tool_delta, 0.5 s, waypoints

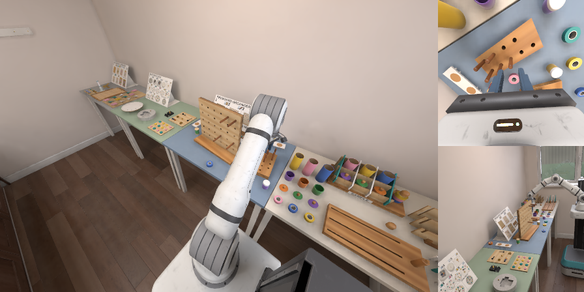R 308 644 672, 2 100 0, -84 1 -53, 32. Base. Head -51 42. Camera 790, 0 67 74, 100 0 0

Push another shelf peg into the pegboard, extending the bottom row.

R500498571498499499500
